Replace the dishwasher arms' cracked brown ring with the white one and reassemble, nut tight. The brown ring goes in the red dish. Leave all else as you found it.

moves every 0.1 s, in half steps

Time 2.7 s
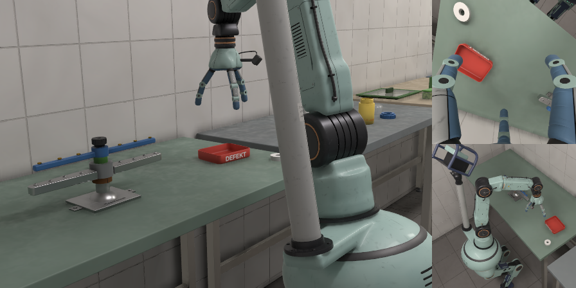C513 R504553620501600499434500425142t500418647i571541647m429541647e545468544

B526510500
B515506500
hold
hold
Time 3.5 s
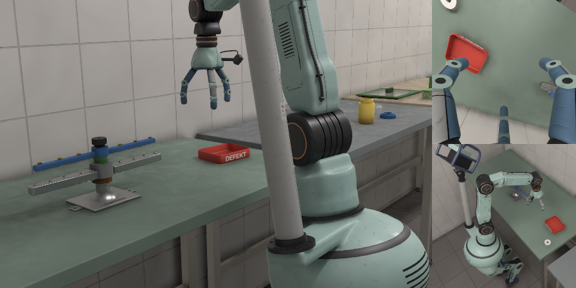C513 R492551615500600501424501435125t500429647i561535647m439535647e538467544

R434490437498534501500t500507499i491495499m509495499
R427494432498534501500t500506500i491495500m509495500
R422496428498534501500t500505500i491495500m509495500
R421498426498534501500t500506500i490494500m510494500
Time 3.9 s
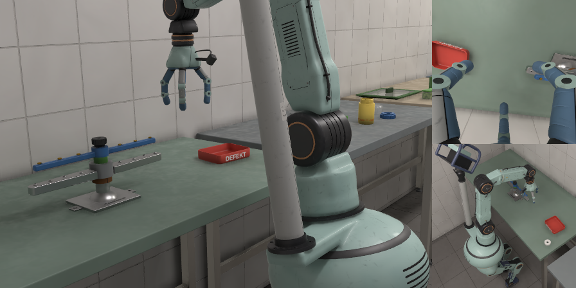C513 R477550600501600501410501456106t500436647i552530647m448530647e538467542

R421500426499532503500t500507500i490494500m510494500
R421500426499532503500t500508500i490494500m510494500
R422500428497532502500t500508500i490494500m510494500
R419500427497532502500t500508500i490494500m510494500
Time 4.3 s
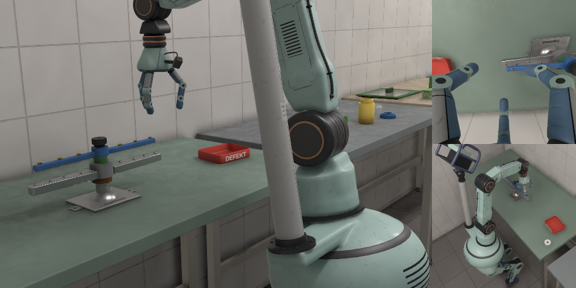C513 R460550585501600501402501479082t500445647i540523647m460523647e535468544

R419500427499532503500t500508500i491495500m509495500
R421502426498532501500t500508500i495498500m505498500
R421502426497534502500t500511500i496498500m504498500
R422500428497532502500t500508500i499499500m501499500
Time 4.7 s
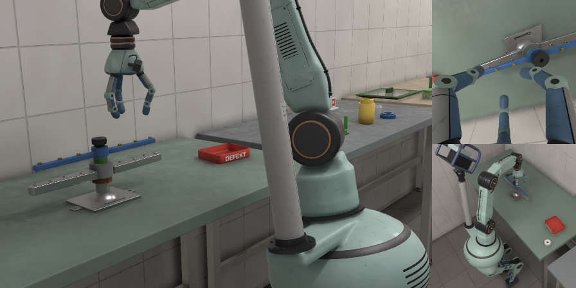C513 R442550569500600500400500503064t500457647i533519647m467519647e526470545

R428500434498530501500t500509498i486491496m514491496
R437502442498526501500t500504500i499499500m501499500
R453502456499520503500t500511498i487493496m513493496
R470500474499512503500t500501501i506504501m494504501
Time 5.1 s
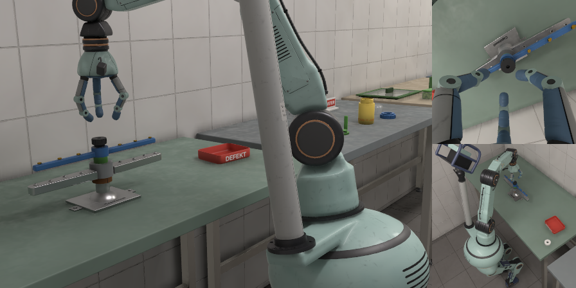C513 R430550557500600501402500520045t500466646i525514645m475514645e516474544

R486498488i505503501m495503501
R495500496498502501500
R500500500
R501500502500500500500
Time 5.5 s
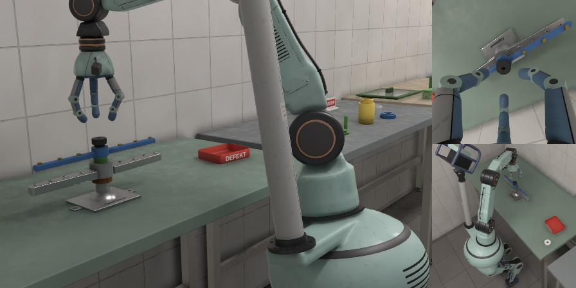C513 R429550557500600500402500522057t500463647i531518647m469518647e514475544

R500502500500498500500
R501512497500492500500
R502522496500486500500
R504534495500480500500
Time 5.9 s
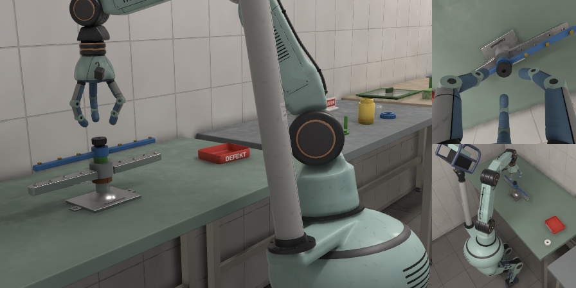C513 R429553556500600500401500515057t500463647i532518647m468518647e514475544

R502542496500478500500
R501544497500482500500
R501540497500490500500
R502532499
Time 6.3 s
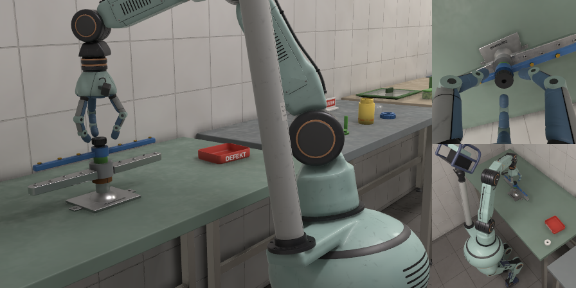C513 R430562555500600500400500504057t500463647i532518647m468518647e513475544

R500524500
R500512500
R500504500
hold
R500500500
Rt500505500i496498500m504498500
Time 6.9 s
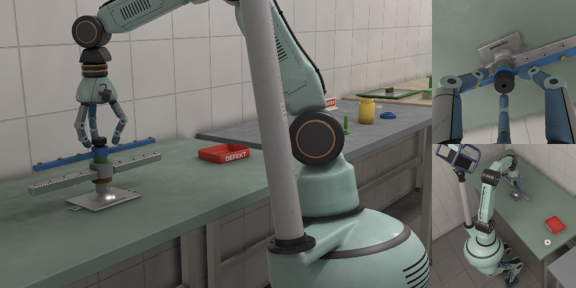C513 R430564555500600500400500504057t500463647i532518647m468518647e512476544

hold
Rt500505500i496498500m504498500
Rt500505500i496497500m504497500
Rt500505500i496497500m504497500
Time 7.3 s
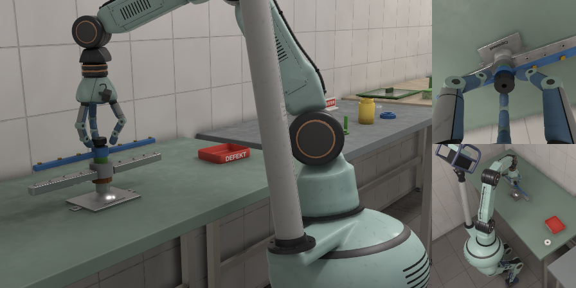C513 R430564555500600500400500504045t500470647i527515647m473515647e512476544

Rt500505500i496498500m504498500
Rt500505500i496498500m504498500
Rt500505500i496498500m504498500
Rt500505500i496498500m504498500
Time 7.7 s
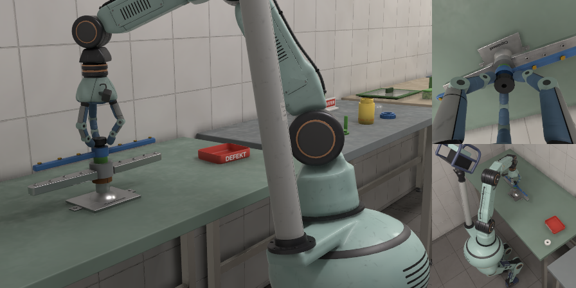C513 R430564555500600500400500504034t500476647i522513647m478513647e512476544

Rt500505500i496498500m504498500
Rt500505500i496498500m504498500
Rt500500499i498499500m500499500
Rt500508496i490494495m510494495
Rt500516492i481489489m520488489
R500500500500496500500t500522489i474485483m527484483
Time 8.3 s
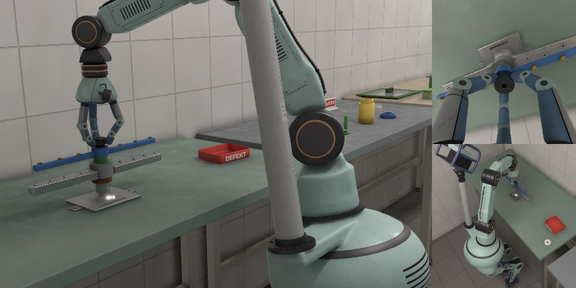C513 R430564555500600500400500504028t500479646i519511646m480511646e512476544

R500500500500480500500t500516493i481489490m519489490
R500500500502460499500t500515494i482490491
R500498500502430499500i483489491
R500498500500404500500t500517492i482486489m523491488
